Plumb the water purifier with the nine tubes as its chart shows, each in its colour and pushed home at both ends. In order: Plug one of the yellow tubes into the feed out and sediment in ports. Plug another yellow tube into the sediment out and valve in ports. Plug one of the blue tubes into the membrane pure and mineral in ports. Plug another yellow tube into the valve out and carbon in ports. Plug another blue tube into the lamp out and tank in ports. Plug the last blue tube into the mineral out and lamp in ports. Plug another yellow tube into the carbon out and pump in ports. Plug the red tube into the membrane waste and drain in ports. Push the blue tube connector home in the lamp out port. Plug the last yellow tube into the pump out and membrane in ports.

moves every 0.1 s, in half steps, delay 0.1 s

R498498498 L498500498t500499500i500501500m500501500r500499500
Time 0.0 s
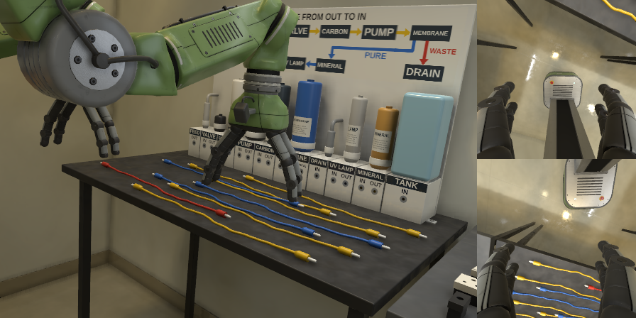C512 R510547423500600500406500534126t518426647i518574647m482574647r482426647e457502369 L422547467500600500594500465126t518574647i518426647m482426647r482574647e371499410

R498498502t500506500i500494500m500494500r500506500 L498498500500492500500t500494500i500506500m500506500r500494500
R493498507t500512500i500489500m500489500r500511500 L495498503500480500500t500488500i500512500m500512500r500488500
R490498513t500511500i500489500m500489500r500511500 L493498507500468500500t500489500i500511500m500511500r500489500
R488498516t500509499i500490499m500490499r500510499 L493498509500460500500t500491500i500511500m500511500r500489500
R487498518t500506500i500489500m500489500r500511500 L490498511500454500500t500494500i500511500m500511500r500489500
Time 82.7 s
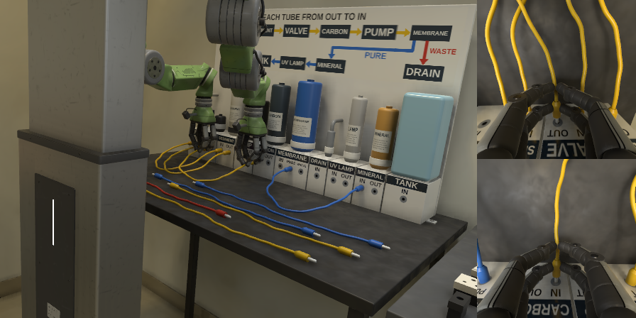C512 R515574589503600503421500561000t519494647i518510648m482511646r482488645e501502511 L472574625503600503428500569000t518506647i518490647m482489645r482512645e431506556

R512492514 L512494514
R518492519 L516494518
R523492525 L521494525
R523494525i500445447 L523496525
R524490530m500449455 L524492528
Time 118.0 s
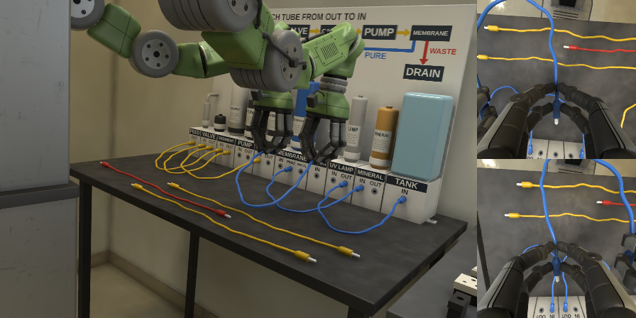C512 R549546489491599496421495561000t519491647i518507648m482512646r482488646e510497429 L522547506498600491421504562000t519508648i518492648m482489646r482513646e453498483

hold
hold
L496500499
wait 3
B502500499
B510501497
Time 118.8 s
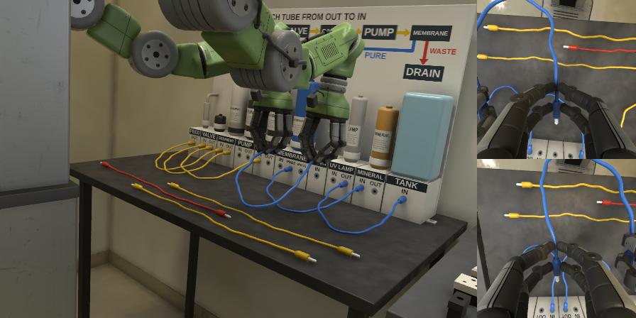C512 R549546489491599496421495561000t519491647i518507648m482512646r482488646e510497429 L522547506498600491421504562000t519508648i518492648m482489646r482513646e452498483

B521503494
R502502502 B531504491
B539505488
B546505486
B549506485
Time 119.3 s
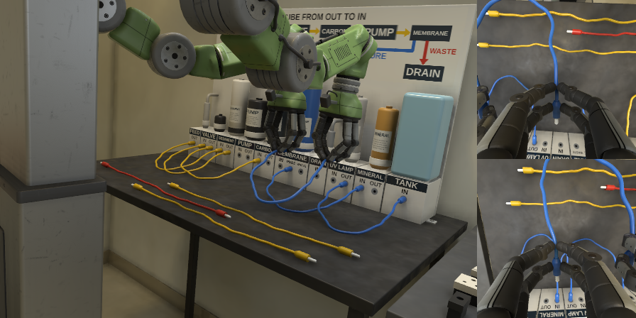C512 R557546494491600496422495563000t519491647i518507648m482512646r482488646e518497437 L531547513498600491423504564000t519508648i518492648m482489646r482513646e462498492

B549506485
B546505486
L493494493 B541504487
B533504489
B523503492
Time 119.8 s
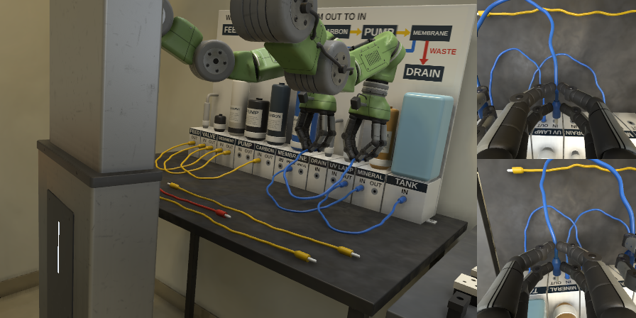C512 R580547509490599496426495567000t519491647i518507648m482512646r482488646e535497451 L554547529497600491427504568000t519508648i518492648m482489646r482513646e481498510

B513502496
hold
hold
hold
hold
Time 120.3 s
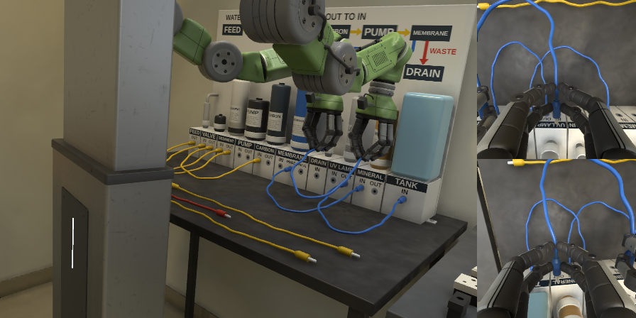C512 R583546511491600497427495568000t519491648i518507648m482512646r482488646e539497455 L557547531497600491427504569000t519508648i518492648m482489646r482513646e486498514

hold
hold
hold
hold
hold
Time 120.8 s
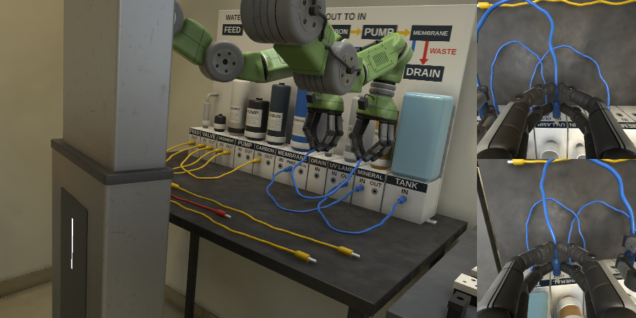C512 R583547511490599497427495568000t519491648i518507648m482512646r482488646e539497455 L558547532497600491427504569000t519508648i518492648m482489646r482513646e487498514

hold
hold
hold
hold
R501514504503500496500 L501514504502500498500
